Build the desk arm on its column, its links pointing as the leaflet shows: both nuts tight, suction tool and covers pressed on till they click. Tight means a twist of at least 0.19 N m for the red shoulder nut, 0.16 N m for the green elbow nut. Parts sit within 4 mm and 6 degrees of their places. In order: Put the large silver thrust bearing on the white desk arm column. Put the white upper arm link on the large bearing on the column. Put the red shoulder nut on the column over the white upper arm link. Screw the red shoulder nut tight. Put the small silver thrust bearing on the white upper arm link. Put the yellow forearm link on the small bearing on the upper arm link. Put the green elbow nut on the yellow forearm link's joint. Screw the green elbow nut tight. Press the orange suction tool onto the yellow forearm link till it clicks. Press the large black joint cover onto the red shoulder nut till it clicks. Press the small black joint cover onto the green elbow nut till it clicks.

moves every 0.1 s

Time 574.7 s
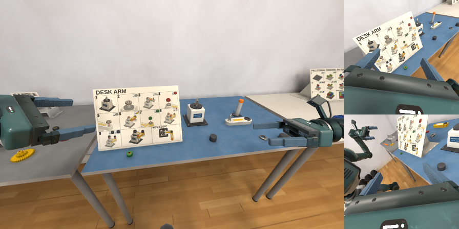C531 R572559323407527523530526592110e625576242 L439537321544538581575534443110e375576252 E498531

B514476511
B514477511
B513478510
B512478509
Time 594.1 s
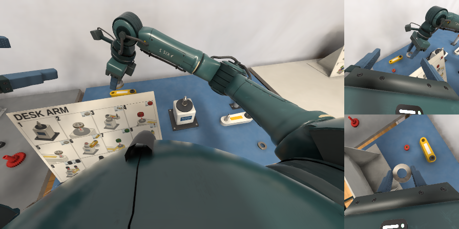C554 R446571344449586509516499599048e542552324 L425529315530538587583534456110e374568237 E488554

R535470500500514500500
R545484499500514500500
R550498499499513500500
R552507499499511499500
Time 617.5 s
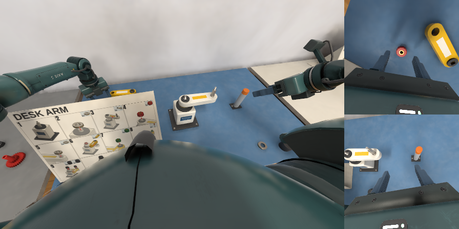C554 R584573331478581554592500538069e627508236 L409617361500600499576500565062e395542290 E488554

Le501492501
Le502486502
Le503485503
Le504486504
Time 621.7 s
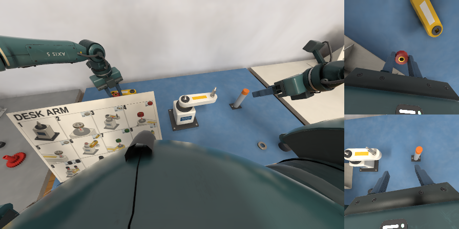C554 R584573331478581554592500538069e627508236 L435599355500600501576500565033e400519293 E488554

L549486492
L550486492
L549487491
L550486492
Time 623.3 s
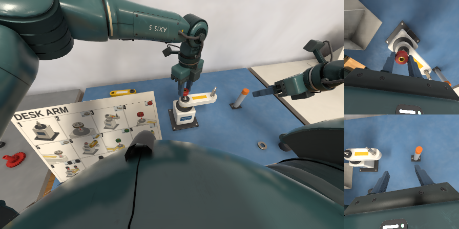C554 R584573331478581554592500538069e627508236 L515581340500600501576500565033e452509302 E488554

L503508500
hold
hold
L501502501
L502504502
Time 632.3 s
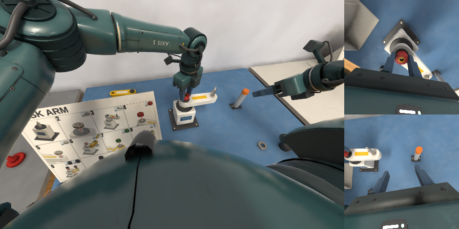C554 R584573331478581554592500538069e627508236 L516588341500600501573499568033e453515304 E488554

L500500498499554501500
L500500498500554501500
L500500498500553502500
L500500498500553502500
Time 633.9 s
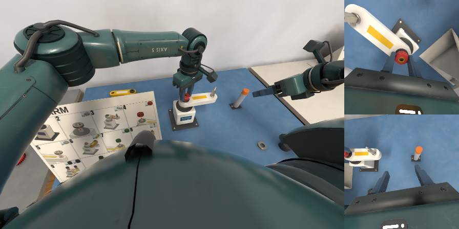C554 R584573331478581554592500538069e627508236 L516588341500600500416501445033e450525306 E488554

L499501500500554501500
L499501500500554501500
L499501500500553501500
L500501500500553501500
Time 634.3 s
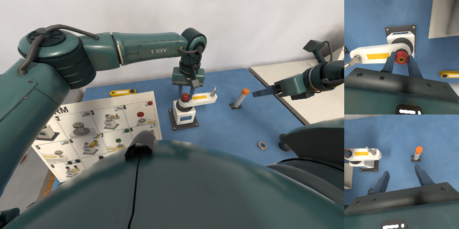C554 R584573331478581554592500538069e627508236 L516588341501600500403501523033e449527306 E488554

L500501500501553501500
L500501500501550501500
L500500500501531501500
L500500500501511501500
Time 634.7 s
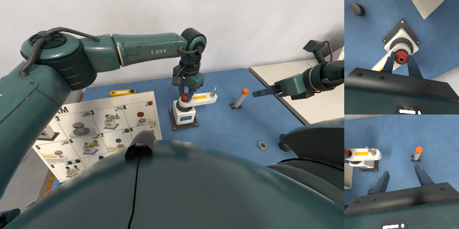C554 R584573331478581554592500538069e627508236 L516588341501600500430500572033e449528306 E488554

hold
hold
L501500500501499501515
L501500500501494501511
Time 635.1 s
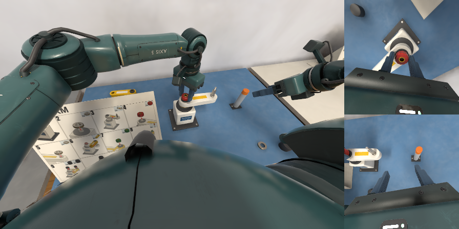C554 R584573331478581554592500538069e627508236 L516588341501600500431500572038e449528306 E488554

L500500500501476501500
L499500500501457500500
L500500500500448500500
L500500500500447500500
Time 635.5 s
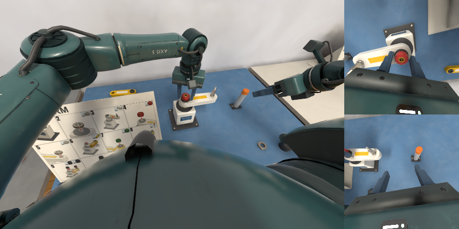C554 R584573331478581554592500538069e627508236 L516588341500600500401499516044e450527306 E488554

L500500500501447499500
L500500500501447499500e501493500
L500500500500447499500
L500500500500446500500
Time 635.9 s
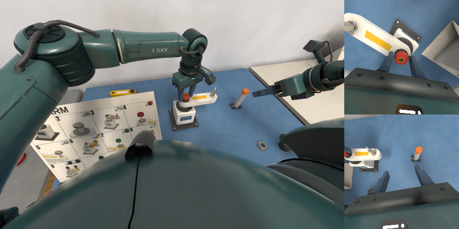C554 R584573331478581554592500538069e627508236 L516589341500600501420500440044e450525306 E488554

L500500500500447500500
L500500500500447499500
L499500500501446499500
L499500501501447500500
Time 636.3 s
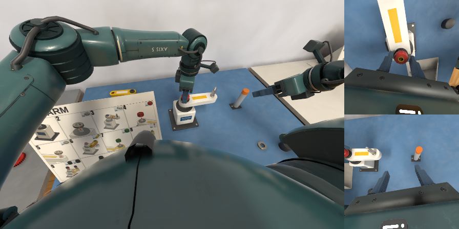C554 R584573331478581554592500538069e627508236 L516589341500600501488501401044e450524306 E488554

L500500500500447500500
L501500500500447499500
L500500500501446499500
L500500500501447500500
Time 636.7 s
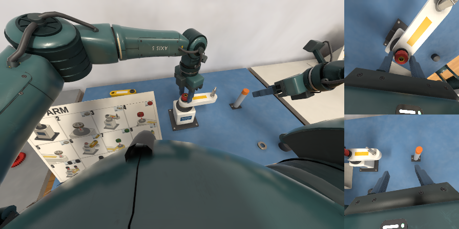C554 R584573331478581554592500538069e627508236 L516589341500600501563501422044e450522305 E488554

L500500500500447500500
L500500500500447499500e503492499
L499499500500446499500
L500499500500447500500
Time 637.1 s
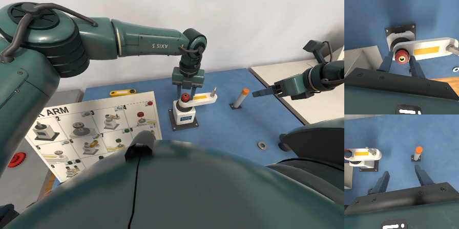C554 R584573331478581554592500538069e627508236 L516589341500600500600500492044e451519305 E488554

L500500500500447500500
L500500500501447500500
L500500500501447500500
L500500500500446499500
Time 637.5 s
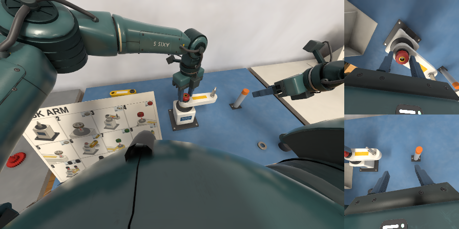C554 R584573331478581554592500538069e627508236 L516589341500600501581500558044e453516304 E488554

L500500500500447499500
L500500500500447500500
L500500500500447500500
L500500500501451500500
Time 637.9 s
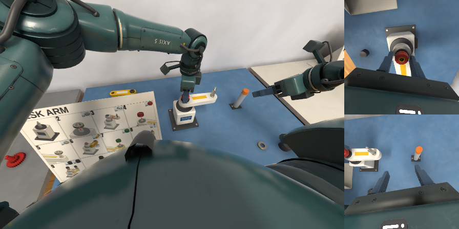C554 R584573331478581554592500538069e627508236 L516589341500600501505499600044e454513303 E488554

L500500500500470500500
L500500500500489500500
L500500500
hold
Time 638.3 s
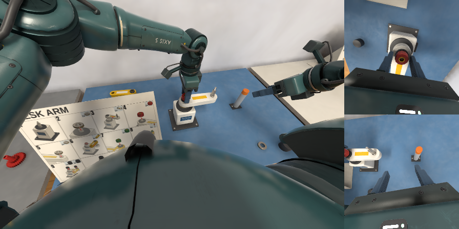C554 R584573331478581554592500538069e627508236 L516589341499600501487499599044e455512303 E488554

L500500500500501500460
L500500500500502500460
L500500500500506500461
L500500499500524500500
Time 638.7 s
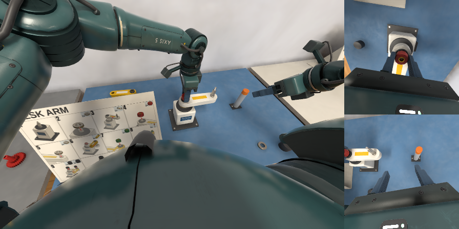C554 R584573331478581554592500538069e627508236 L516589341499600501496499600034e455512303 E488554

L500500499499543500500
L500500499499552500500
L500500499499553500500
L500500499499553501500
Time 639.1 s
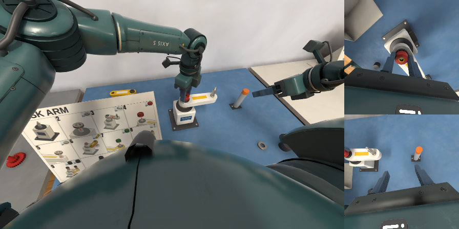C554 R584573331478581554592500538069e627508236 L516589341500600501566499575034e453515304 E488554

L500500499499554501500
L500500499499554501500
L500500498499553501500
L500500498499553502500
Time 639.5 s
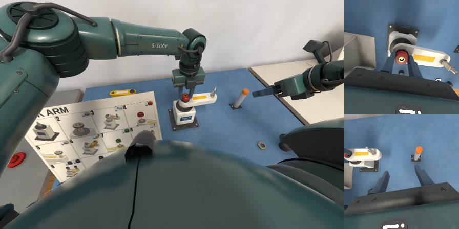C554 R584573331478581554592500538069e627508236 L516589341501600501600499505034e451519305 E488554

L500500498500554502500
L500500498500554502500
L499500498500553502500
L499500498500553502500
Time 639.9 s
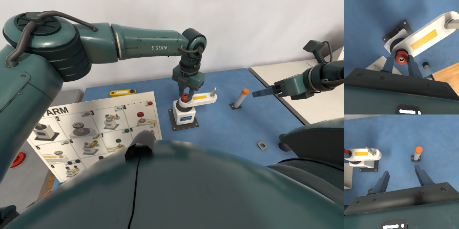C554 R584574331478581554592500538069e627508236 L516589341501600501573500431034e450522305 E488554

L499500498500553502500
L499500498500554502500
L499500499500554502500
L499500499500553502500
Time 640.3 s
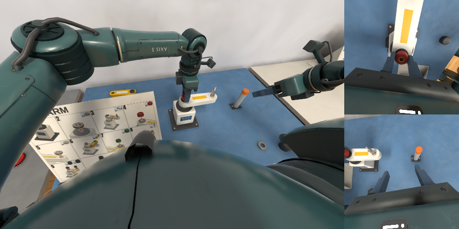C554 R584573331478581554592500538069e627508236 L516589341501600500500500400034e450524306 E488554

L499500499500553501500e500501500
L499501499500554501500
L499501499500554501500
L499501499500554501500
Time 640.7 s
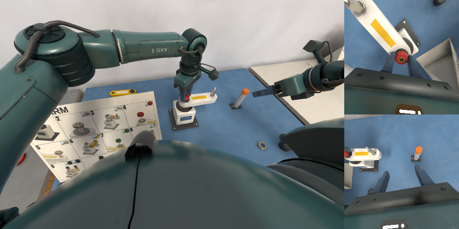C554 R584573331478581554592500538069e627508236 L516589341500600500428501430034e450525306 E488554

L499501499500553501500
L499501499500553501500
L499501500500554501500
L500501500500553501500
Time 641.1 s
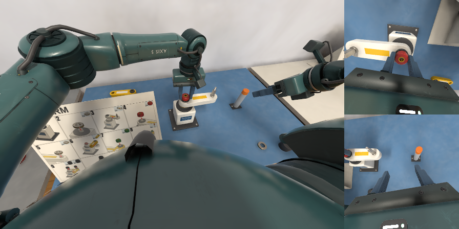C554 R584573331478581554592500538069e627508236 L516589341501600500400501504034e449527306 E488554

L500501500500553501500
L500501500500553501500
L500501500500550501500
L500501499501532501500
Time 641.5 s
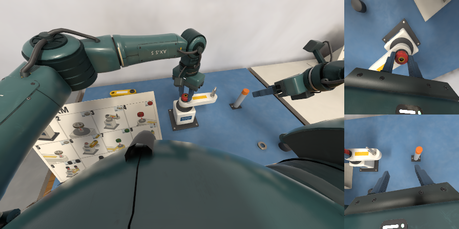C554 R584573331478581554592500538069e627508236 L516589341501600500425501566034e449528306 E488554

L500500499501511501500
hold
hold
L500500499501499501514
L500500499501494501510
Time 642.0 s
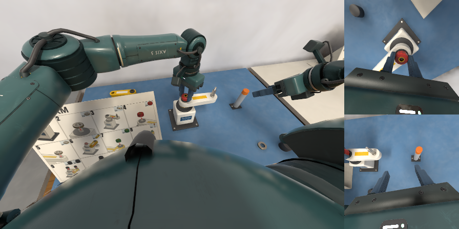C554 R584573331478581554592500538069e627508236 L516589341501600500432500573035e449528306 E488554

L500500500500475501500
L500500501500457500500
L500500501501448500500
L500500500501447500500
